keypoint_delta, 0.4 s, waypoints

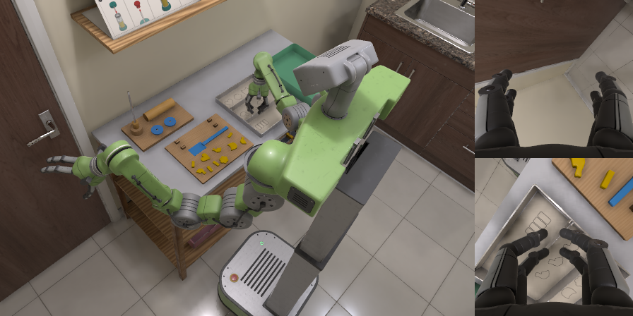R 187 1254 1197, -1 98 -18, -100 0 3, 18, tips 18 -17 146, 18 17 147, -18 17 147, -18 -16 147. L -439 977 597, -76 65 10, 63 76 -13, 126, tips 18 74 147, 18 -74 147, -18 -74 147, -18 74 147. Base. Camera 2190, 6 81 58, 100 -8 0

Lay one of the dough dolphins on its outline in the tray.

R446503461521493493535493465t500500500i500499500m500500500r500500500 L500500500 B500500500
